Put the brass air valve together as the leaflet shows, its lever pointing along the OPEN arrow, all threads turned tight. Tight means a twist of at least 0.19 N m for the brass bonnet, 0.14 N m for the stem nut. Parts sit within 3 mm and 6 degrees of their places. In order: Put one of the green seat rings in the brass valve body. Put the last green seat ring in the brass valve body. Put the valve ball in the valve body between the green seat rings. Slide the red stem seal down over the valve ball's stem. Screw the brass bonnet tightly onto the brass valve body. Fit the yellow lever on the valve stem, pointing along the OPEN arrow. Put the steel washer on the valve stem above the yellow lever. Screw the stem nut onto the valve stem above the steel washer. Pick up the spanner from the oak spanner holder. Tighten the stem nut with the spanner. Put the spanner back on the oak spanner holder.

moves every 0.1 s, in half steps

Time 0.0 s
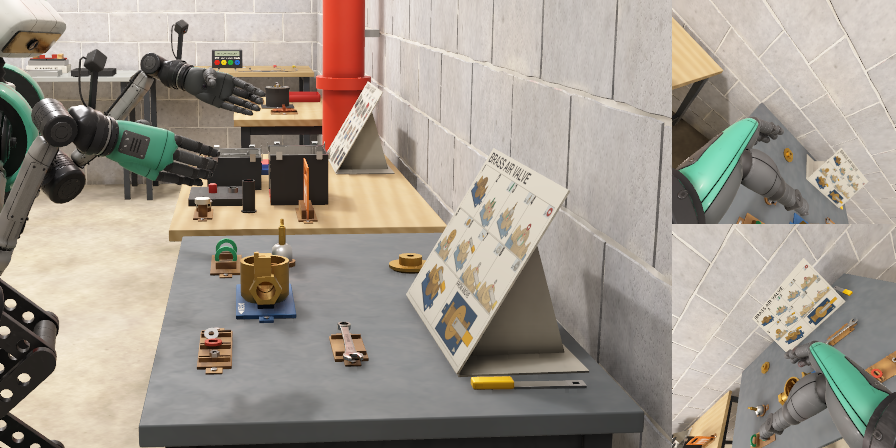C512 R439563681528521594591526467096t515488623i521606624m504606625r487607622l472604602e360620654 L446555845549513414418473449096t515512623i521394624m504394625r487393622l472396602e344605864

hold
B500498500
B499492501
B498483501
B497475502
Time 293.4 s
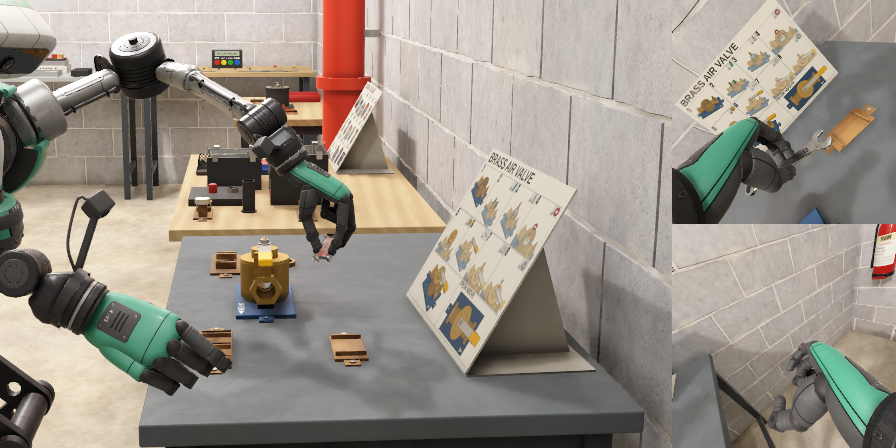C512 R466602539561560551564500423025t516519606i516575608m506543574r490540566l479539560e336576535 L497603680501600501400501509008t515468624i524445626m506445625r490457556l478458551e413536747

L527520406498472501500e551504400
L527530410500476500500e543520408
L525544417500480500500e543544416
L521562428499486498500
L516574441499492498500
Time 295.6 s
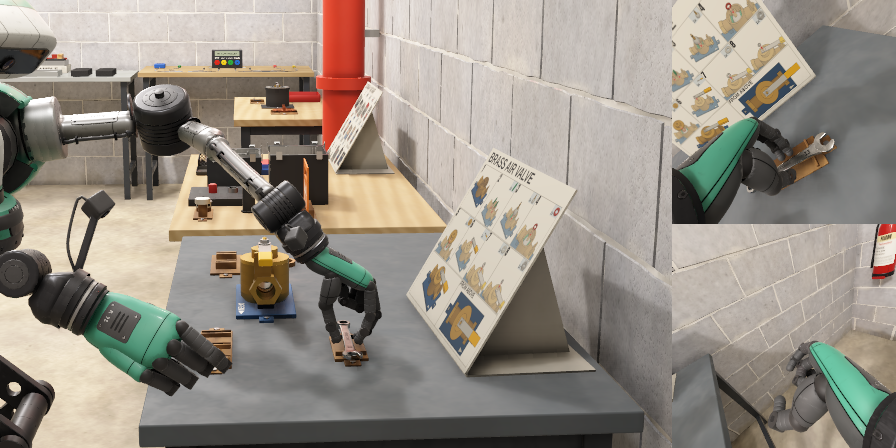C512 R466602539561560551564500423025t516519606i516575608m506543574r490540566l479539560e336576535 L505628652500600500400500490021t514474625i523439625m506438626r490458557l478459552e428556714

L494438507t501509500i500486500m500487500r500502506l500501503
L487428514t501504500i500491500l501502503
L474424531r500500503l501502503e486452548
L461426545r500500502l501501503e480444559
L455426552r500500502e473446568
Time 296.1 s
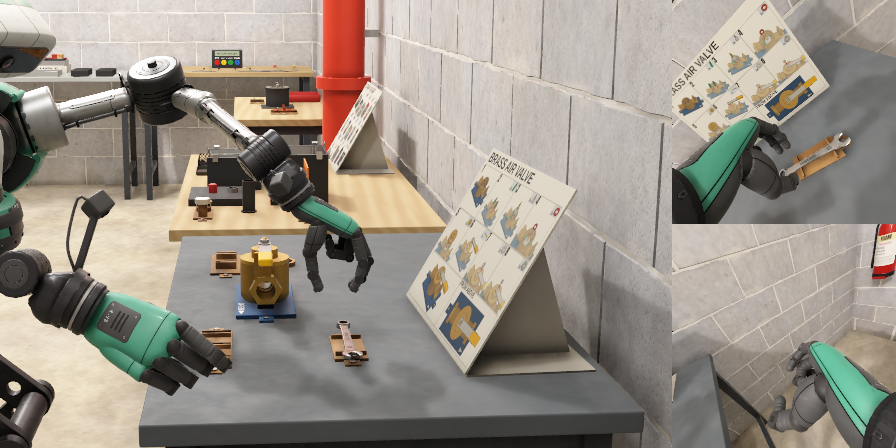C512 R466602539561560551564500423025t516519606i516575608m506543574r490540566l479539560e336576535 L498609659501600500400501490038t515480625i523427626m506427626r490460563l479461557e425545724

L449430554499500503500r500500502l501500502e465452571
L447434560r500500502l500500502
L443450564r500500502
L439466570
L436486573501502502500
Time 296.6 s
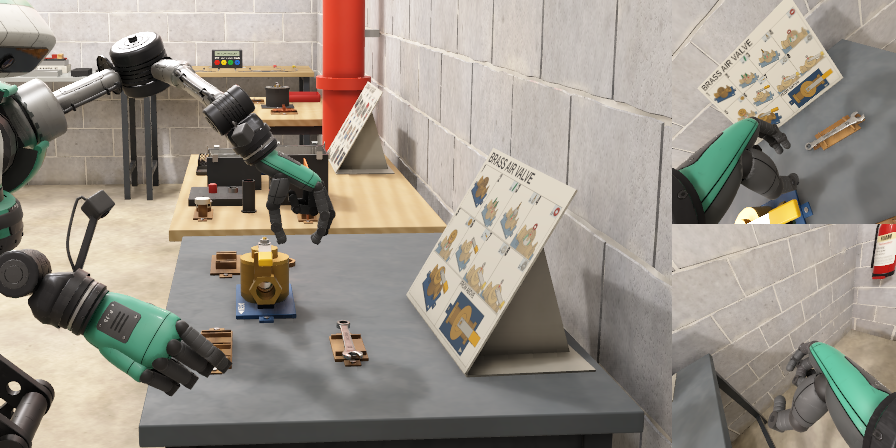C512 R466602539561560551564500423025t516519606i516575608m506543574r490540566l479539560e336576535 L483596676501600500400501491038t515480625i523427626m506427626r490460566l478461560e414536745

L439504570
L445516560e452502562
L463526540
L480526519
L492518508
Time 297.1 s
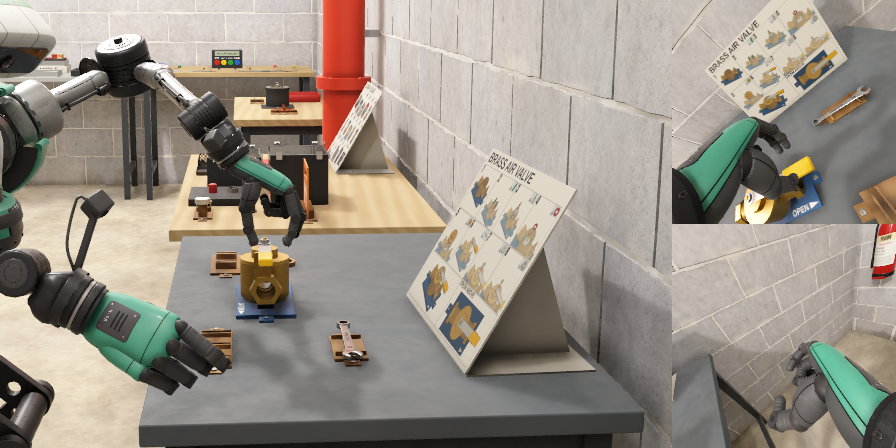C512 R466602539561560551564500423025t516519606i516575608m506543574r490540566l479539560e336576535 L473600688501600500400501491038t515480625i523427626m506427626r490460566l478461560e405537759

L497510503
hold
hold
hold
L496510500
L491520499
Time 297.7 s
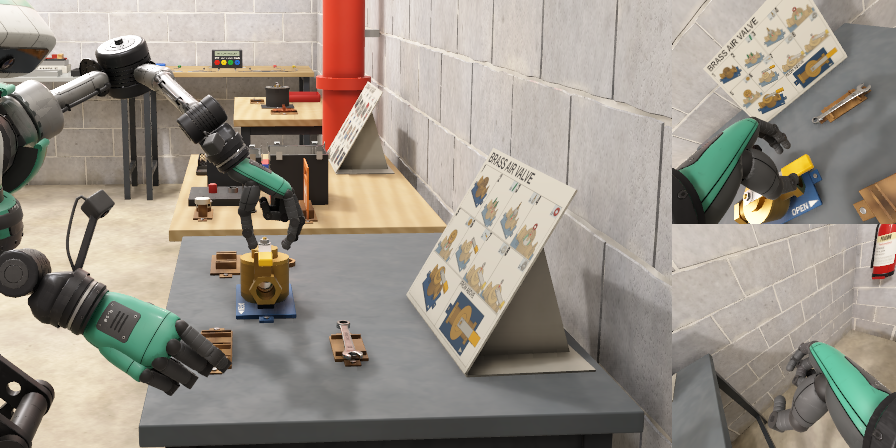C512 R466602539561560551564500423025t516519606i516575608m506543574r490540566l479539560e336576535 L473602688500600500400500491038t515480625i523427626m506427626r490460566l478461560e405538759

L489524500
L491522499
L498518501
L505510502
L509504501
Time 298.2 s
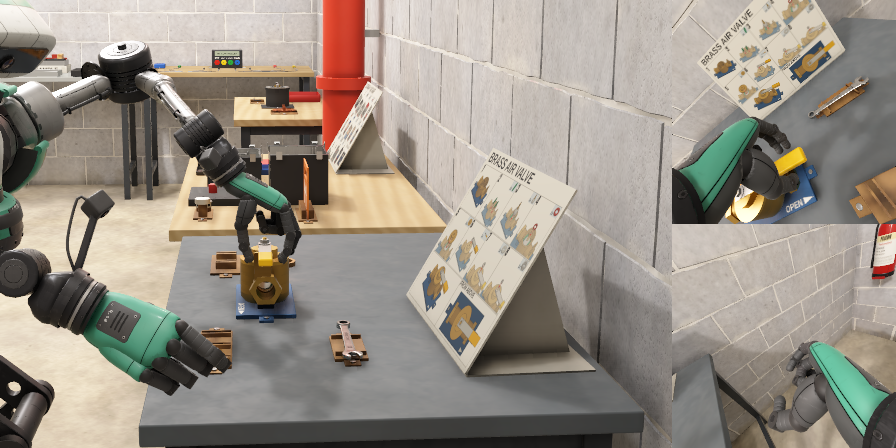C512 R466602539561560551564500423025t516519606i516575608m506543574r490540566l479539560e336576535 L471607688500600500400500491038t515480625i523427626m506427626r490460566l478461560e405540760

L511500500
L512500502
L510500502
hold
L503498501
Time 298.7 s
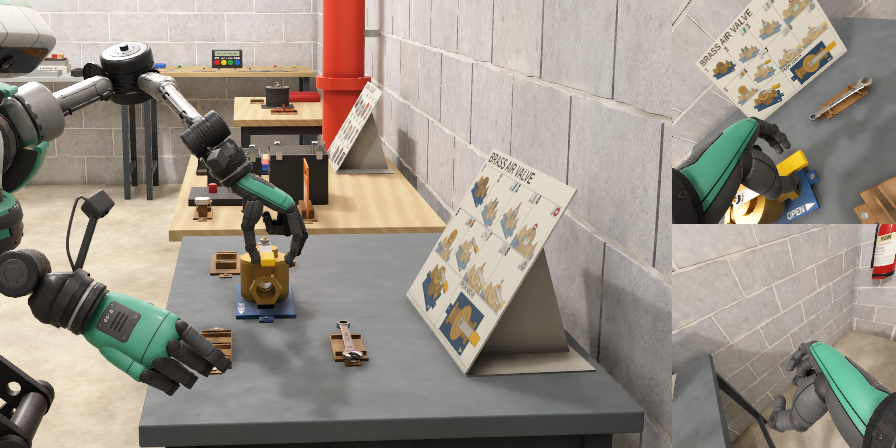C512 R466602539561560551564500423025t516519606i516575608m506543574r490540566l479539560e336576535 L474607688500600500400500491038t515480625i523427626m506427626r490460566l478461560e406540759

hold
hold
hold
L500500500
Lt500499500
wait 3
L502500499t501499499
hold
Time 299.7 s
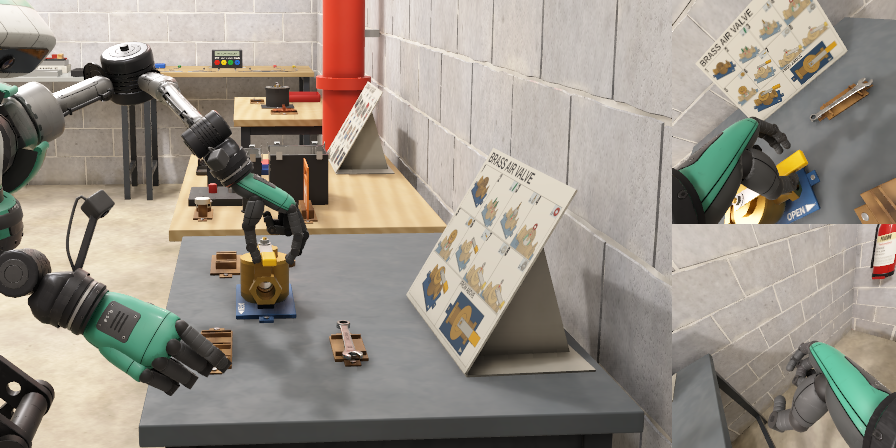C512 R466602539561560551564500423025t516519606i516575608m506543574r490540566l479539560e336576535 L474607688500600500400500491038t515480624i523427626m506427626r490460566l478461560e406540759

hold
L501498502
Lt500499500
hold
L500500500
hold
Lt499500501
L496500500
L491498499
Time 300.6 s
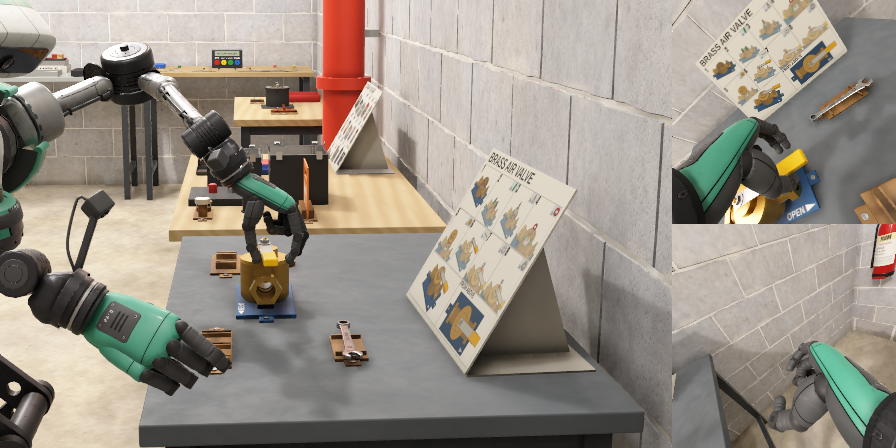C512 R466602539561560551564500423025t516519606i516575608m506543574r490540566l479539560e336576535 L474607688500600500400500491038t515480625i523427626m506427626r490460566l478461560e406540759

L488498498
L488498498
L488498498e494492502
L488498498
L488500498
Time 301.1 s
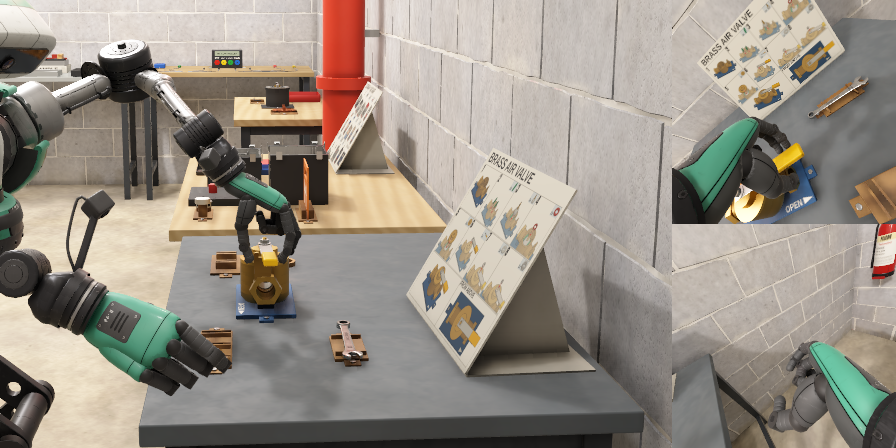C512 R466602539561560551564500423025t516519606i516575608m506543574r490540566l479539560e336576535 L471607688500600500400500491037t515480625i523427626m506427626r490460566l478461560e405539760

L490500498
hold
L497500499
hold
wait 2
L503500501
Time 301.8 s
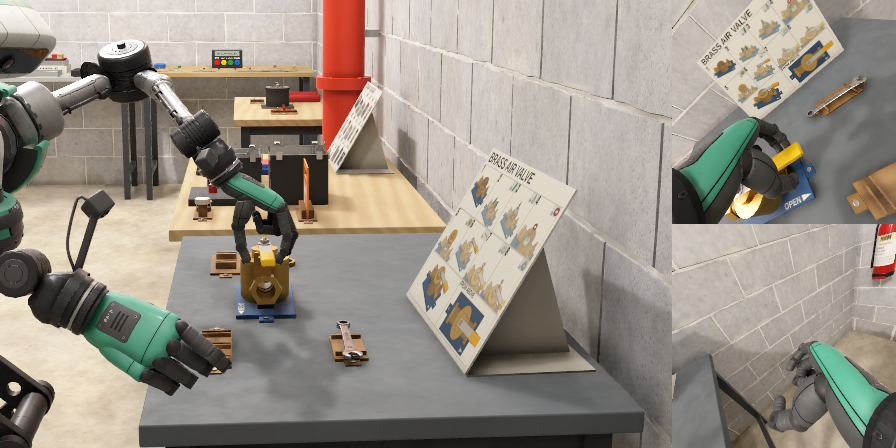C512 R466602539561560551564500423025t516519606i516575608m506543574r490540566l479539560e336576535 L470607688500600500400500491038t515480625i523427626m506427626r490460566l478461560e405539760

L507500501
L509500501
L510500502
L510500502
L510500502
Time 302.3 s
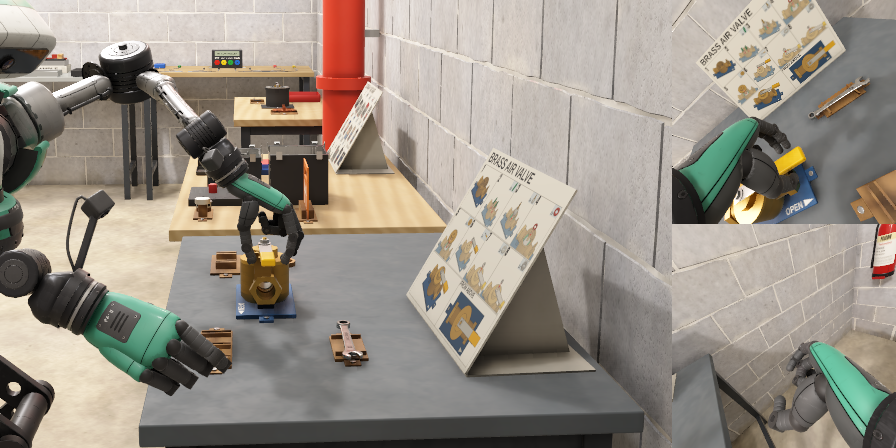C512 R466602539561560551564500423025t516519606i516575608m506543574r490540566l479539560e336576535 L472607688500600500400500491038t515480625i523427626m506427626r490460566l478461560e406540759

L509498501
L507498501
hold
L503500501
hold
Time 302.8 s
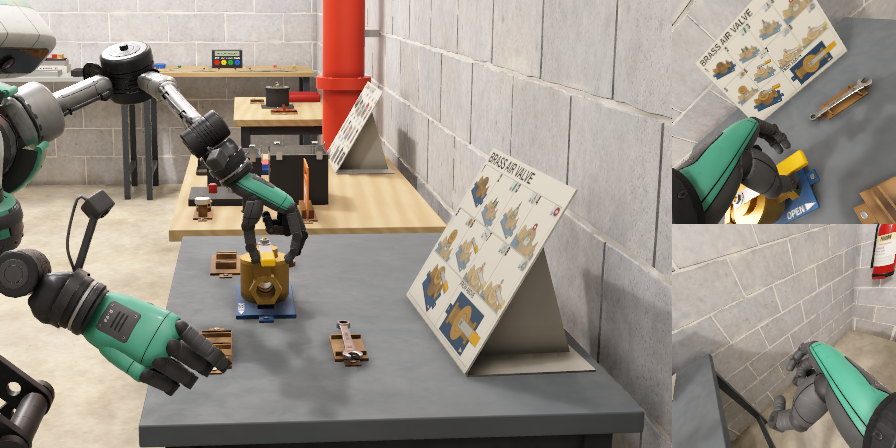C512 R466602539561560551564500423025t516519606i516575608m506543574r490540566l479539560e336576535 L474607688500600500400500491038t515480625i523427626m506427626r490460566l478461560e406540759

hold
hold
L496486500t500504499i500496500m500495500
L492472501t500507499i500494500m500494500
L492452512496500500500
L488442527491498499500t500503500e461490532
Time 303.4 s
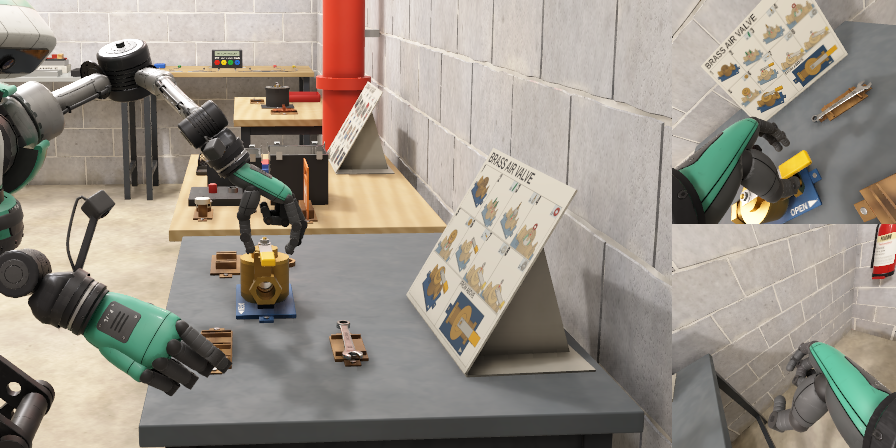C512 R466602539561560551564500423025t516519606i516575608m506543574r490540566l479539560e336576535 L473603689500600500400500491048t515485624i524422626m506422626r490460566l478461560e404539761

L480448559481492497500e432506560
L471462589473490494500e401532584
L464470605469488494500e384552585
L465470606467488494500
L466476604467488494500
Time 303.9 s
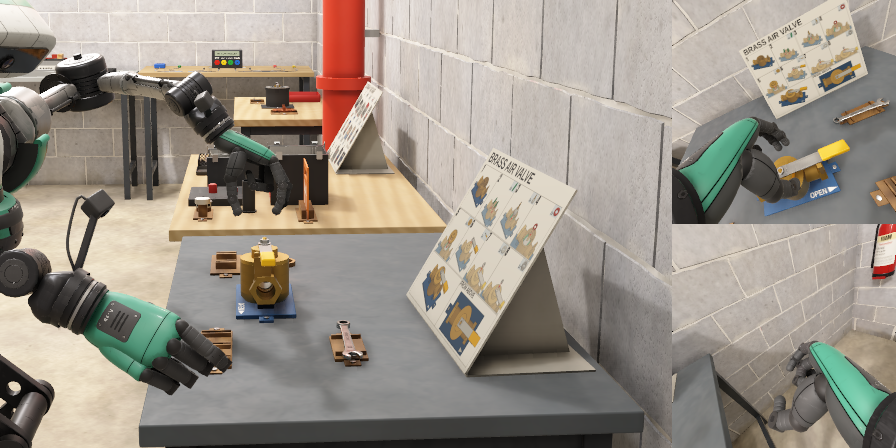C512 R466602539561560551564500423025t516519606i516575608m506543574r490540566l479539560e336576535 L466591711506597476402501482050t515486624i524421625m506421626r490460566l478461560e378548780

L466476604469488494500
L465480606472488495500
L465484606472490495500
L465490606473490492500
L463496607473488492500e414566487
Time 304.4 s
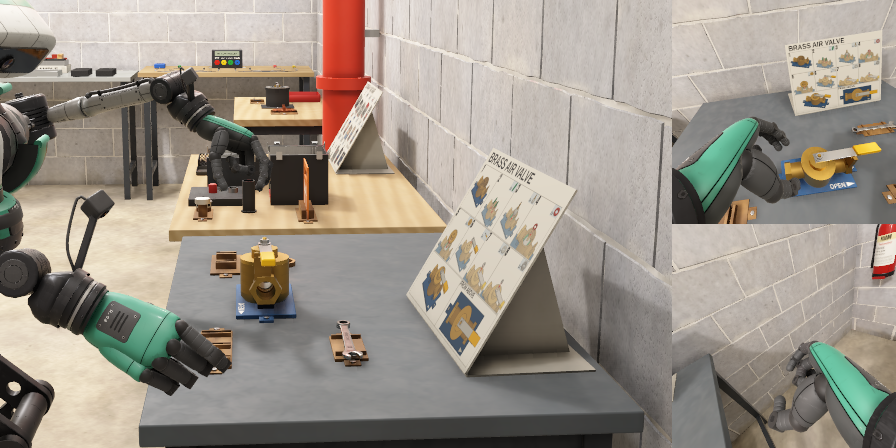C512 R466602539561560551564500423025t516519606i516575608m506543574r490540566l479539560e336576535 L457585738516586451404501472050t515486624i524421625m506421626r490460566l478461560e348567785

L463500607475488493500e425562482
L464504605475490493500e441552480
L465508606475492493500e449548478
L466510604476490491500
L467514597479490492500
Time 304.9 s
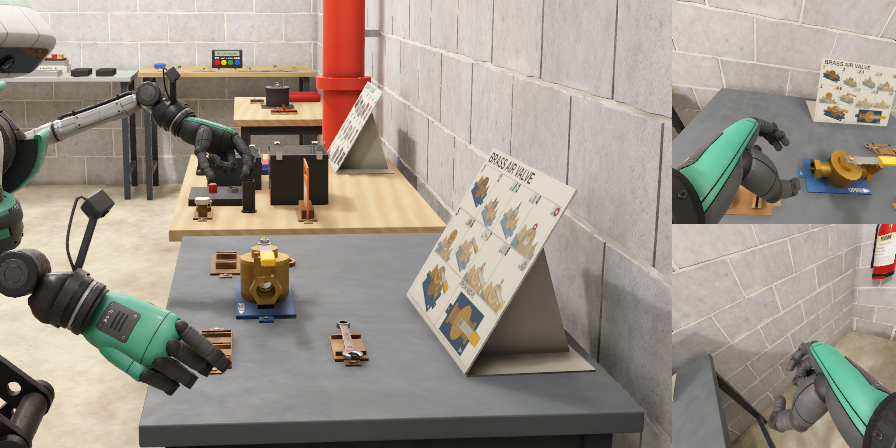C512 R466602539561560551564500423025t516519606i516575608m506543574r490540566l479539560e336576535 L448586766527570434407501462050t515486624i524421625m506421626r490460566l478461560e332581779

L471520584480492493500
L481528556484494494500
L489532531489496496500e491522489
L497522512
hold
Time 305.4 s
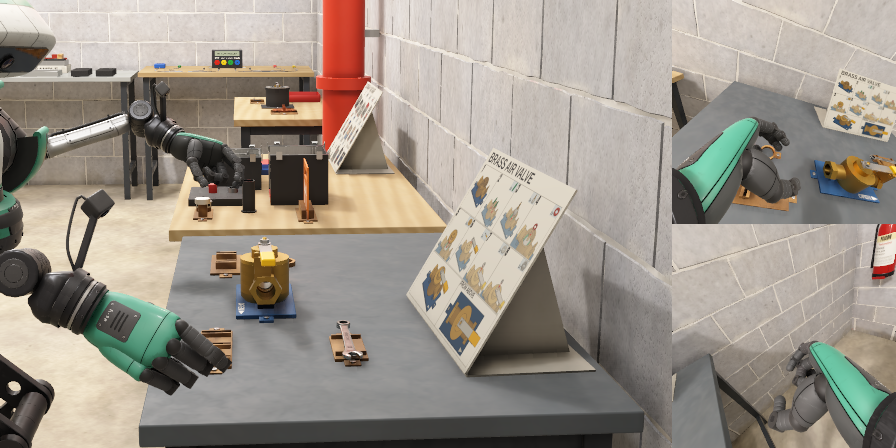C512 R466602539561560551564500423025t516519606i516575608m506543574r490540566l479539560e336576535 L444592780533560427409500458050t515486624i524421625m506421626r490460566l478461560e329587776

L499500498500498500500
hold
hold
L508498477508504503500t500496500i500503500m500504500
L516498452515506504500t500494500i500505500m500506500
